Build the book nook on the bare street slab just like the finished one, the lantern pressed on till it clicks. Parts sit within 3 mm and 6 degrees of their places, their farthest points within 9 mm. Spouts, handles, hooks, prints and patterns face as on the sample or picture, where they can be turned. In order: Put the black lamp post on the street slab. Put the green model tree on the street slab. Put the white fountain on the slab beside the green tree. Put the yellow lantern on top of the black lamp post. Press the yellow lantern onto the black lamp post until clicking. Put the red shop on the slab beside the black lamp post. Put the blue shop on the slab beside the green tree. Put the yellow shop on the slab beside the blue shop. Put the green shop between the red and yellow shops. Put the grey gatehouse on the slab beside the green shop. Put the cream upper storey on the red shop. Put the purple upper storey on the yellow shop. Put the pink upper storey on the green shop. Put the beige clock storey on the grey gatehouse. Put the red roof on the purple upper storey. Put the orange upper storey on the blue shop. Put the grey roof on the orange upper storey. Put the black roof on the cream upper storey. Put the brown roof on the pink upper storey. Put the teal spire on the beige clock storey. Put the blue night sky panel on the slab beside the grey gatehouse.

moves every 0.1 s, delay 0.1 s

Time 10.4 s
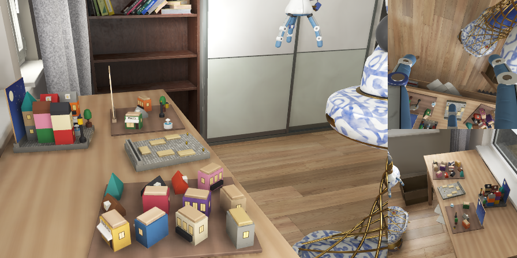C521 R591535556500600500501500400142t500418647i571541647m429541647e629437493

hold
B502499501
B508498505
B515495510
B523493514
B530491518
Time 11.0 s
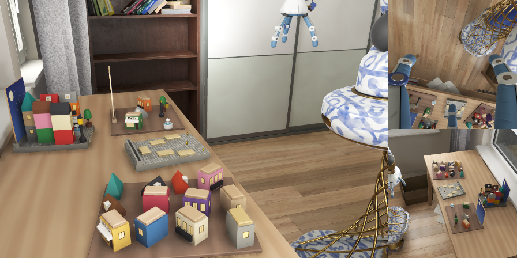C521 R585535556500600500503500400142t500418647i571541647m429541647e626437494

B536490522
B540489525
B543488527
B545487528
B546486529
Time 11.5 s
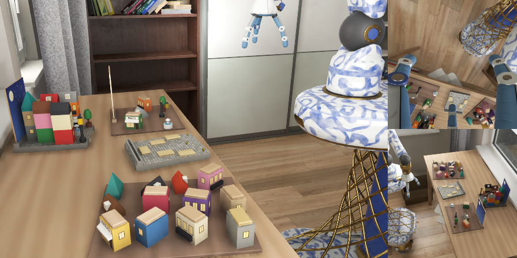C521 R557535554500600500512500401142t500418647i571541647m429541647e605437496

B547486529
B545487527
B542488526
B538489523
B532491520
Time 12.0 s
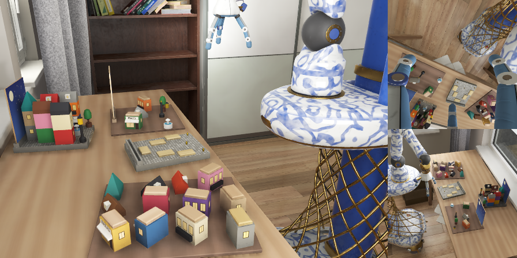C521 R526535550500600500523500403142t500418647i571541647m429541647e579437497

B526493516
B519494512
B512496507
hold
hold
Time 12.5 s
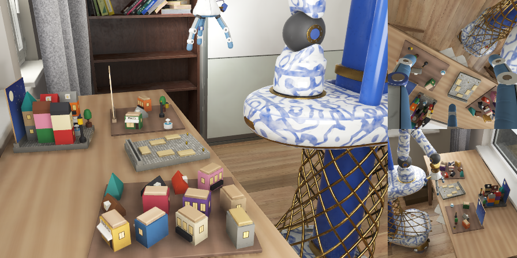C521 R512535547500600500527500404142t500418647i571541647m429541647e565437496

hold
hold
hold
hold
R498503501500501500500t500503500i497499500m503498500
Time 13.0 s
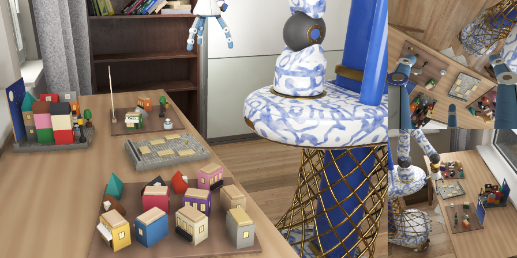C521 R512535547500600500527500404142t500418647i571541647m429541647e565437496

R494508502500502500500t500509500i493496500m507496500
R486518504500505500500t500512500i490494500m510494500
R479528507500509500500t500510500i491494500m509495500
R472535510500512500500t500507500i491495500m509495500
R467538512500513501500t500506500i491495500m509495500
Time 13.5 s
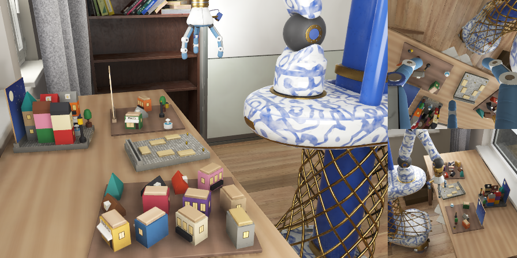C521 R507543548500600500520500402123t500430647i560535647m440535647e552440494

R466537513500514501500t500505500i491495500m509495500
R465537512501515501500t500506500i491495500m509495500
R465537512501514501500t500507500i491495500m509495500
R465537512500514501500t500508500i491495500m509494500e459534509
R465537512500514501500t500508500i490494500m510494500e462537509
